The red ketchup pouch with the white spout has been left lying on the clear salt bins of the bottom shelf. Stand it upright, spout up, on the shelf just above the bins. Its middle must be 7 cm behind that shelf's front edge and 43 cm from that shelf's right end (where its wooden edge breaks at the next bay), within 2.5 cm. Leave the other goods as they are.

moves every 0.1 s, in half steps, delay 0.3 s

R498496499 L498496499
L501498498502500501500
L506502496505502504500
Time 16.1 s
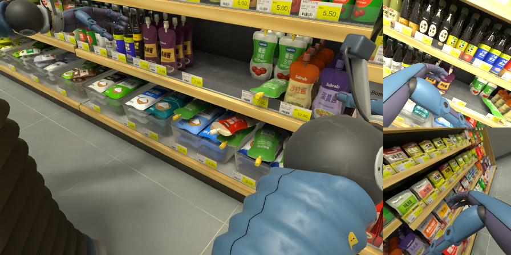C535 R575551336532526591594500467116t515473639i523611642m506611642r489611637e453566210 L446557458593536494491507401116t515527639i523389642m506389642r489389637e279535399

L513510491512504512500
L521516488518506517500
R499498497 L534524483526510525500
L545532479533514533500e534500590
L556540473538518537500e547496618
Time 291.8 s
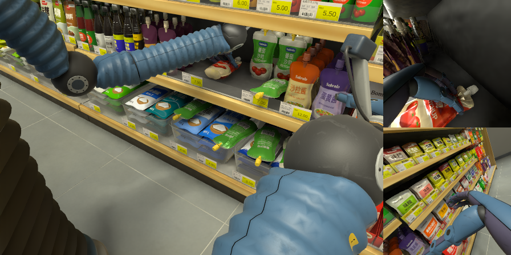C535 R575551336532526591594500467116t515473639i523611642m506611642r489611637e452567210 L535606511534582546575505434023t514497644i523461641m506458641r490453637e425572414

Lt501485502
Lt501485502
hold
Lt501485502
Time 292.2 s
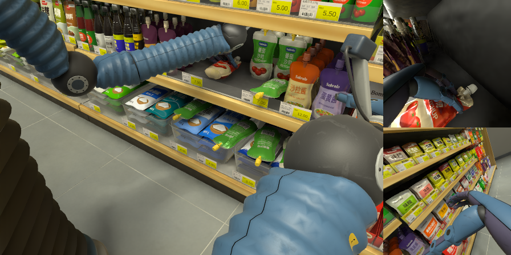C535 R575551336532526591594500467116t515473639i523611642m506611642r489611637e452567210 L535606511534582546575505434020t514495644i522462641m506459642r490453637e425572414

hold
hold
hold
hold
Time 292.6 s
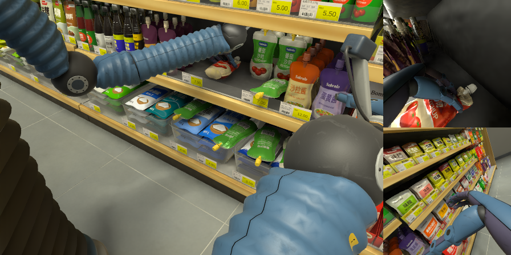C535 R575551336532526591594500467116t515473639i523611642m506611642r489611637e452567210 L535606511534582546575505434018t515494644i522462641m506459642r490453637e425572414

hold
hold
hold
hold
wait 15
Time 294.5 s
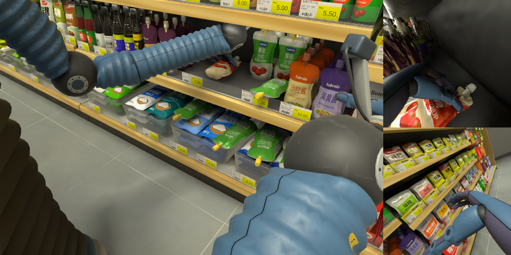C535 R575551336532526591594500467116t515473639i523611642m506611642r489611637e452567210 L535606511535582546575505434018t515494644i522462641m506459642r490453637e425572414

hold
hold
hold
hold
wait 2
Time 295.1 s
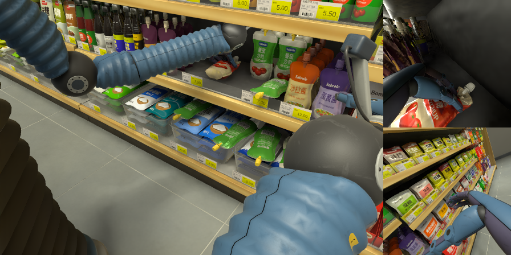C535 R575551336532526591594500467116t515473639i523611642m506611642r489611637e452567210 L535606511535582546575505434018t515493644i522462641m506459642r490453637e425572414

hold
hold
hold
hold
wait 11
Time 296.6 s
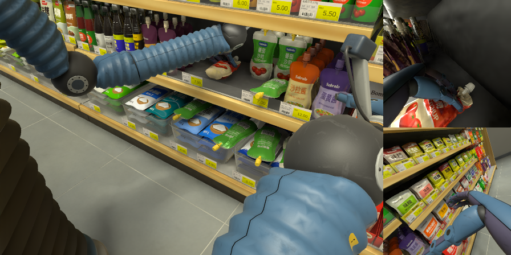C535 R575551336532526591594500467116t515473639i523611642m506611642r489611637e452567210 L535606511535582546575505434017t515493644i521462641m506459642r490453637e425572414

hold
hold
hold
hold
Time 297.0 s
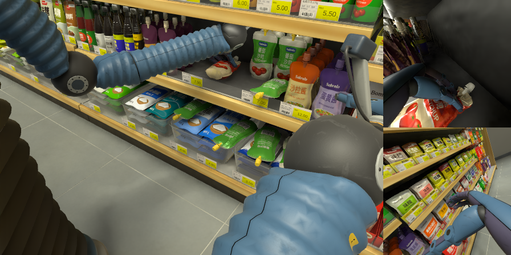C535 R575551336532526591594500467116t515473639i523611642m506611642r489611637e452567210 L535606511535582546575505434017t515493644i521463641m506459642r490453637e425572414

hold
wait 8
L496494498503500497500
L495490496507500494500
L494484493510500492500t500486501
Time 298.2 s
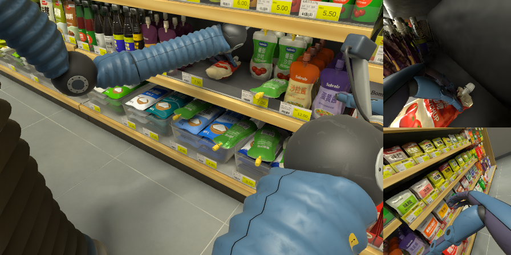C535 R575551336532526591594500467116t515473639i523611642m506611642r489611637e452567210 L535606511535582546575505434017t515493644i521463641m506459642r490453637e425572414

L494478493515500487500
L493474492517502486500e470510499
L492474490517502486500t500488501
L492474490518500484500t500488501
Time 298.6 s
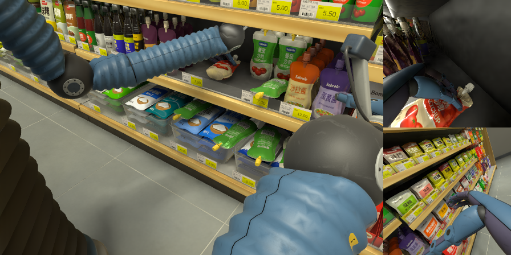C535 R575551336532526591594500467116t515473639i523611642m506611642r489611637e452567210 L534602510541575553576505435012t515489645i521463640m506459642r490453637e421574413

L490476489516500483500
L490476489517502482500
L489476486517502482500t500491501
L489478486519500482500t500492500
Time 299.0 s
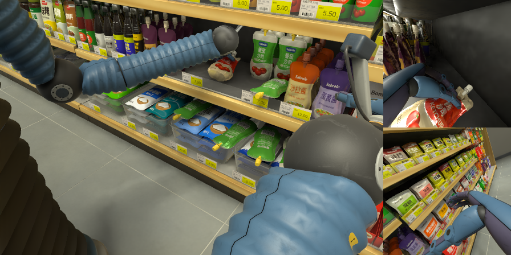C535 R575551336532526591594500467116t515473639i523611642m506611642r489611637e452567210 L533598509548564560575505435006t515484645i520466639m506459642r490454637e414576412

L489480486519500482500
L487480485518500484500
L487480485518502484500t500492501
L487482485518502484500
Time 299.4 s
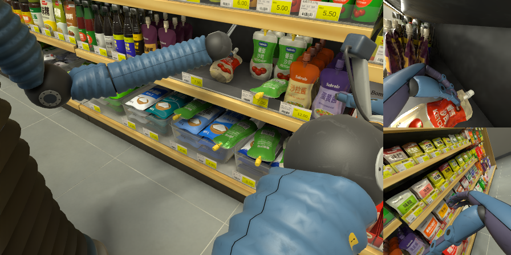C535 R575551336532526591594500467116t515473639i523611642m506611642r489611637e452567210 L531594506556549567576504435003t515480645i520466639m506459642r490455637e407579409

L487482485518500484500
L490484489515500487500e480502504
L493488492509500491500
L497490497504500495500
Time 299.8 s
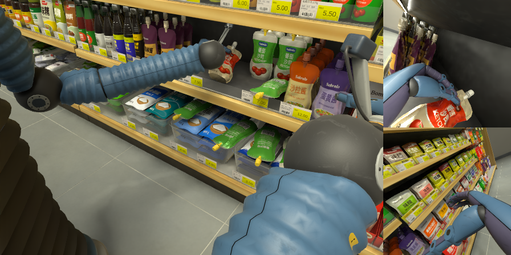C535 R575551336532526591594500467116t515473639i523611642m506611642r489611637e452567210 L529590504561533572575504434002t515479646i520466639m506459642r490455637e401580408

L499494497
hold
hold
hold
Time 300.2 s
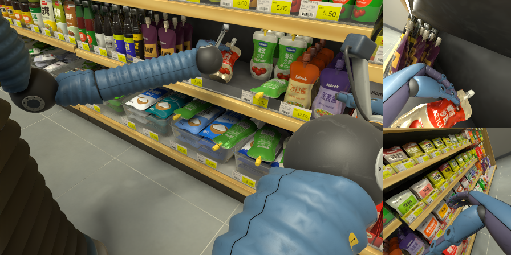C535 R575551336532526591594500467116t515473639i523611642m506611642r489611637e452567210 L528588503562528573576504435002t515479646i520466639m506459642r490455637e399580409

hold
hold
hold
L498494499501500498500
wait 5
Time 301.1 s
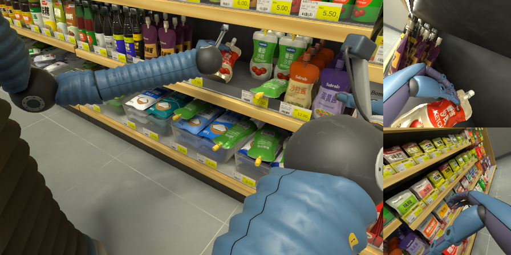C535 R575551336532526591594500467116t515473639i523611642m506611642r489611637e452567210 L528588503562527573576503435002t515479646i520466639m506459642r490455637e399580409

hold
hold
hold
hold
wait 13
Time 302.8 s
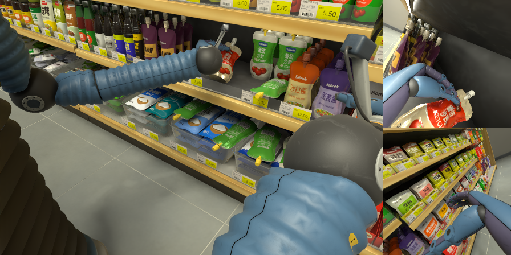C535 R575551336532526591594500467116t515473639i523611642m506611642r489611637e452567210 L528588503562527573576503435002t515479646i520466639m506460642r490455637e399580409

hold
hold
hold
hold
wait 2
